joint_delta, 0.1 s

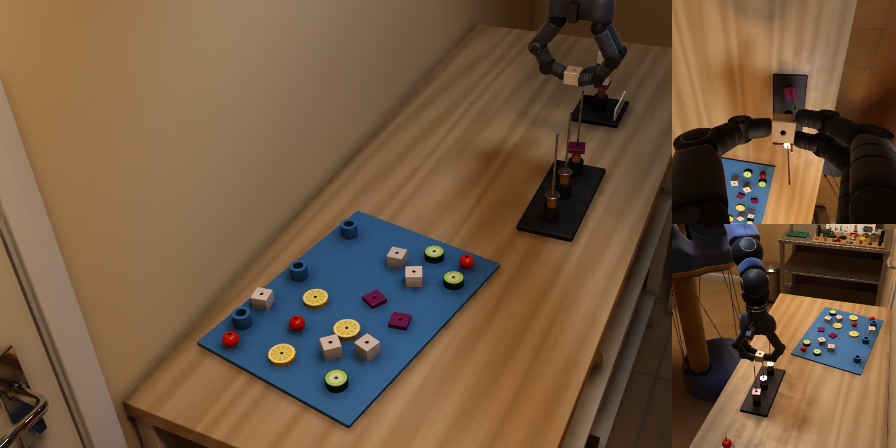R joints 1 131 -91 77 1 54 -55, 60 -1131 215, 1 0 -100, -82 57 -1, 24, tips 0 -24 158, 15 22 160, -15 22 160. Torso joints 672. Base. Camera 545 177 897, -3 -81 -58, -99 9 -8

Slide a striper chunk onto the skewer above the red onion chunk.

R508490478488510503482485t500502499i500497499m500498499 B500500500
